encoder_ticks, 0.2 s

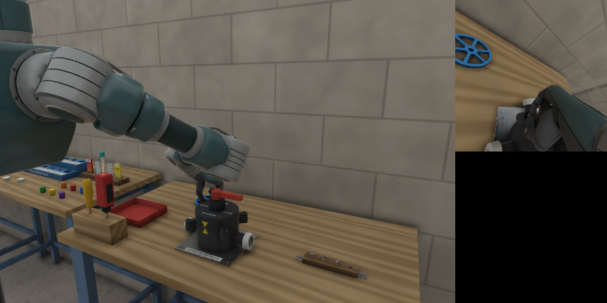R joints 57 23 -82 85 24 -92 91, 578 -82 98, -9 -14 -99, 86 -51 0, 0, tips 18 34 106, 19 55 108, 6 43 70, -10 40 62, -21 39 56. Torso joints 842. Base. Camera -266 -640 538, 84 49 -24, 50 -87 -1
2695,2314,1114,3014,2318,998,3088,0,18,34,106,19,55,108,6,43,70,-10,40,62,-21,39,56,842,0,0,2048

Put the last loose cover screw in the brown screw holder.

2698,2317,1117,3021,2321,993,3086,0,18,37,105,19,52,107,6,43,69,-10,41,61,-21,40,55,842,0,0,2048
